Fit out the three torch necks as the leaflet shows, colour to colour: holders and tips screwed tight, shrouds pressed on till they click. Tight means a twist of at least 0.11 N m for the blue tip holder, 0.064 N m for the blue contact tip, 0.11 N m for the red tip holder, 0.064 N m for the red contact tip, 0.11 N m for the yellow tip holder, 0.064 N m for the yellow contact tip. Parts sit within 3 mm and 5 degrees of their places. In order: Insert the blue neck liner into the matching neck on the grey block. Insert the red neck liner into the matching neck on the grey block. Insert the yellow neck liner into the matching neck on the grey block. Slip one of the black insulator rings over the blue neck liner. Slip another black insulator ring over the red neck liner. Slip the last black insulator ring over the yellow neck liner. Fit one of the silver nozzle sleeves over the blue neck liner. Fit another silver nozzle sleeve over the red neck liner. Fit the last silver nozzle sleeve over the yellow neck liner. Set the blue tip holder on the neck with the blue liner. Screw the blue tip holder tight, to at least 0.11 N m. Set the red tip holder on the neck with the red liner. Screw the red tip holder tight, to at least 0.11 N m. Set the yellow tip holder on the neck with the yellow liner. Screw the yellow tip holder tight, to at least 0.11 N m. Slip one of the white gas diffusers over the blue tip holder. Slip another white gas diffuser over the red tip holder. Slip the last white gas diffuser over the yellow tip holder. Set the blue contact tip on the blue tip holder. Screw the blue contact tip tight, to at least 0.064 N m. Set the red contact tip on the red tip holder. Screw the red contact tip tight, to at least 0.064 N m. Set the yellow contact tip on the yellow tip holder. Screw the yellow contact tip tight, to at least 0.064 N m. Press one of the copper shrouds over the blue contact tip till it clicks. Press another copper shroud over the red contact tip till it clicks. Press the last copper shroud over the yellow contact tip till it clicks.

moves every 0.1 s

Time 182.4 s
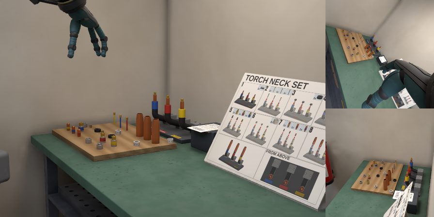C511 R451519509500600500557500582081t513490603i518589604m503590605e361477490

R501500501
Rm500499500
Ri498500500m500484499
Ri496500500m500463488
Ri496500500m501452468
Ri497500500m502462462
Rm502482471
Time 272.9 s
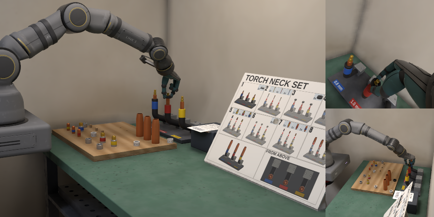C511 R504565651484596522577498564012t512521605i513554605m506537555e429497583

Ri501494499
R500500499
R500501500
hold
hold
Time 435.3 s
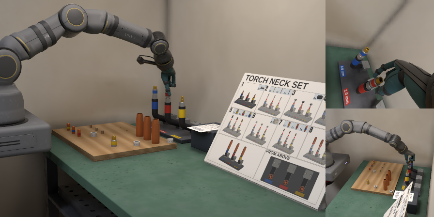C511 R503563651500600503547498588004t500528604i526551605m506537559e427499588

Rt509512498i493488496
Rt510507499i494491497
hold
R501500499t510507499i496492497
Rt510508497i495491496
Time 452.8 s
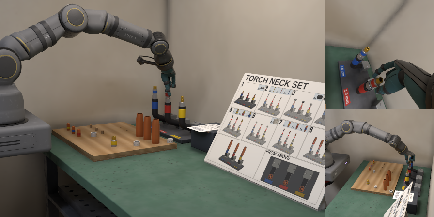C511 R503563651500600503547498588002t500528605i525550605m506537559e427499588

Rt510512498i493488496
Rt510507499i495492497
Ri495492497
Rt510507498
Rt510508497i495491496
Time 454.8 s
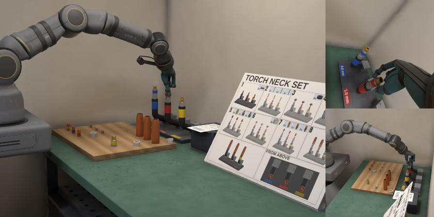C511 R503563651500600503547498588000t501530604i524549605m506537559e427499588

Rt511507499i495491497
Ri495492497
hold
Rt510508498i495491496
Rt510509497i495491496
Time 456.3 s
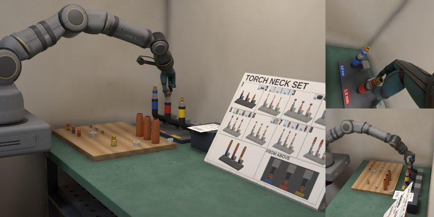C511 R503563651500600503547498588012t511522604i515557605m506537559e427499588

Rt488506500i512494500
Rt494508500i506493500
Rt502510500i498490499
Rt509512499i494488497
Rt511508499i494490497
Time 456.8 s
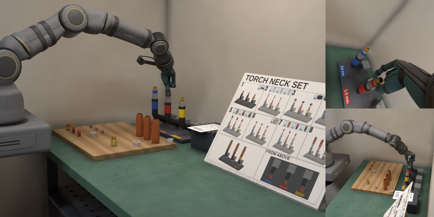C511 R503563651500600503547498588000t502530604i524549605m506537559e427499588

hold
Rt510506499i495492497
Rt509508498i495491496
Rt510509497i495491496
Ri496490496
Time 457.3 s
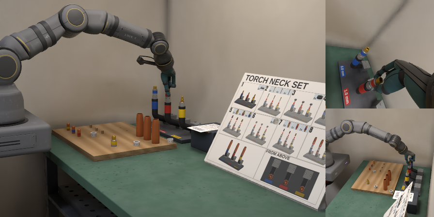C511 R503563651500600503546498589003t506528605i520551606m506537559e427499588

Rt510510496i496489496
Rt509511496i496489496
hold
Rt504500500i498500500
Rt502498500i499503500
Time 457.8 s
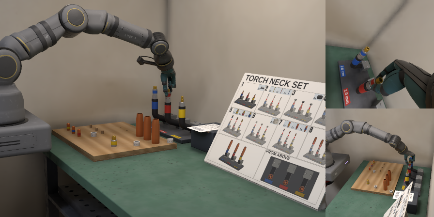C511 R503563651500600503546498589006t513526605i513553606m506537559e427499588

Rt501495500i499505500
Rt499496499i501503499
Rt494498499i506502499
Rt489502500i511498500
Rt487506500i512495500
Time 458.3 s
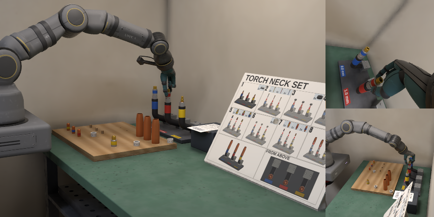C511 R503563651500600503547498588012t509522604i518557605m506537559e427499588

Rt491507500i508493500
Rt499509500i501491499
Rt506511499i495489498
Rt510512498i494488496
Rt510507499i495491497
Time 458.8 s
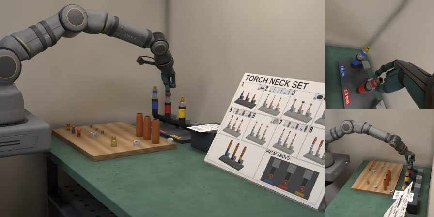C511 R503563651500600503547498588000t502531604i524548605m506537559e427499588

hold
Rt510507498i495492496
Rt510508497i495491496
Rt510509497i494491496
Rt511510496
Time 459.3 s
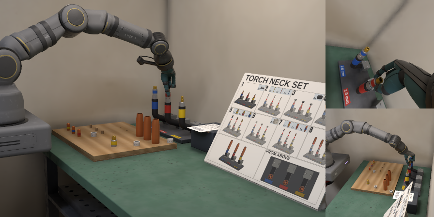C511 R503563651500600503546498589003t506528604i520551606m506537559e427499588

Ri495489496
Rt509512496
hold
Rt502499500i499501500
Rt501496500i499504500
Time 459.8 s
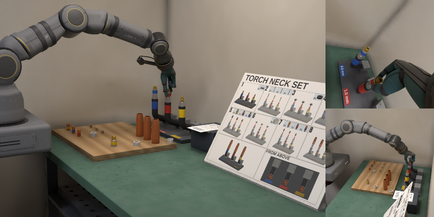C511 R503563651500600503547498588006t514526605i513553606m506537559e427499588

Rt500495500i500505500
R500500500t496497500i503503500
Rt490500500i509500500
Rt487504500i512496500
Rt488506499i511494499
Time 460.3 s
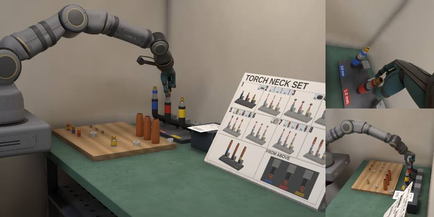C511 R503563651500600503547498588011t506523605i520556606m506537559e427499588

Rt496508499i505492499
Rt504511499i498490498
Rt509513499i493487497
Rt511508499i494491497
hold
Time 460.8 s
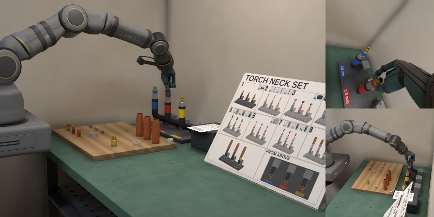C511 R503563651500600503547498588000t502531604i523548605m506537559e427499588

hold
Rt510508498i495492497
Rt510509497i495491496
Rt510509497i494491496
Rt510511496
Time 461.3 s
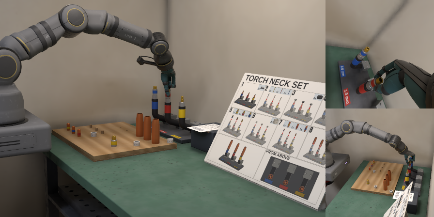C511 R503563651500600503546498589004t507527605i518551606m506537559e427500588

Rt509512496i496489496
Rt508513496
Rt504500500i498501500
Rt502497499i499504500
Rt501496499i499505500
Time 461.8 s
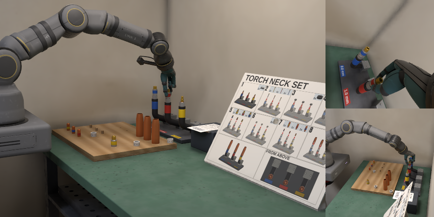C511 R503563651500600503546498589008t513524605i513554606m506537559e427500588

Rt499497499i502504499
Rt493499500i507501500
Rt488503500i511497500
Rt487506500i512494500
Rt492507500i507493500
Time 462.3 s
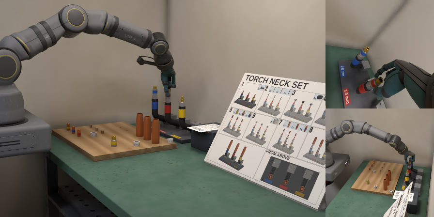C511 R503563651500600503547498588009t503524604i523554606m506537559e427499588

Rt501509500i500491499
Rt508512499i495488497
Rt510512498i493488496
Rt510507499i495492497
Ri495492497
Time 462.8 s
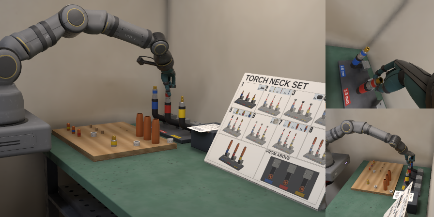C511 R503563651500600503546498589000t503531604i522548605m506537559e427499588

Rt511507498
Ri495491496
Rt510509497i495491496
Rt510510496i495490496
Rt510512496
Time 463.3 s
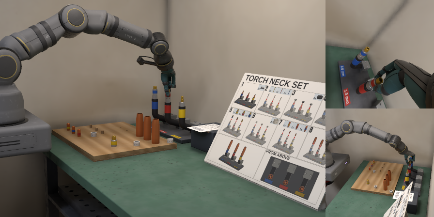C511 R503563651500600503546498589004t507527605i518551606m506537559e427500588

Ri498489496
Rt509513496
Rt506498500i498503500
Rt505495500i498505500
Rt503495500i499505500
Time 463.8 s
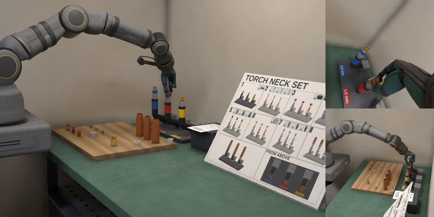C511 R503563651500600503546498589009t512524605i513554606m506537559e427500588

Rt497497500i504503500
Rt490501500i509499500
Rt487505500i512495500
Rt490507500i510493500
Rt497509499i503492499
